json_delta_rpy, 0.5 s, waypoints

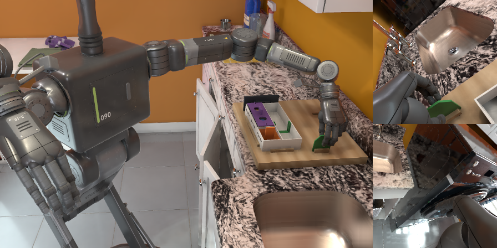R 350 -361 1264, 0 0 -100, 100 0 0, 96, tips 15 -12 123, 21 106 124, 4 106 125, -13 107 122, -28 104 102. L 521 492 998, 0 1 -100, -70 72 1, 24, tips 15 -27 124, 24 -66 125, 6 -66 125, -10 -40 66, -21 -39 59. Base. Camera 819 -566 1663, -55 65 -52, 76 65 0

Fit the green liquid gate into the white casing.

{"right": {"position": {"x": -0.1, "y": 0.2, "z": 0.1}}, "left": {"position": {"x": 0.0, "y": 0.0, "z": 0.1}, "grip": 0.01, "thumb": {"thumb_x": 0.4, "thumb_y": -14.0, "thumb_z": 0.3}, "index": {"index_x": -3.1, "index_y": 12.0, "index_z": -0.3}, "middle": {"middle_x": -2.6, "middle_y": 11.4, "middle_z": 0.5}, "little": {"little_x": 0.2, "little_y": 0.0, "little_z": 0.1}}}
